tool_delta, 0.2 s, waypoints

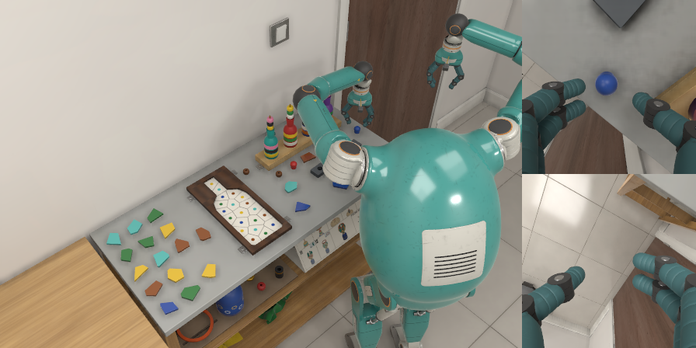R 599 1182 1580, -1 100 0, -94 -1 33, 45, tips 0 -32 145, 12 30 146, -12 31 146. L 318 1380 1623, 0 100 0, -99 0 14, 45, tips 0 31 145, 12 -30 146, -12 -30 147. Base. Camera 1434, -3 71 70, 100 4 0

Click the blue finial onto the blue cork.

R500500500500500500501t500500500i500500500m500500500 L502499508500500500492t500496500i500504500m500505500 B500500500
